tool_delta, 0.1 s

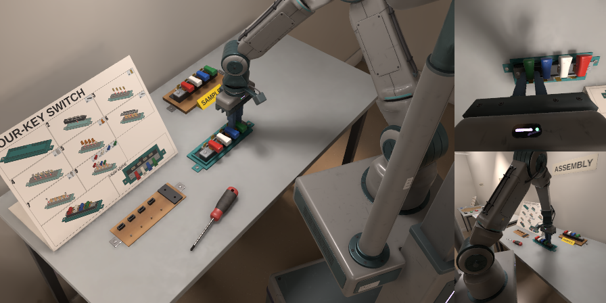R 28 1020 1026, 0 100 0, -66 0 -75, 16. Base. Camera 1076, 0 75 67, 100 -1 0

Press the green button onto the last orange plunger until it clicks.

R499499511500500500484 B500500500
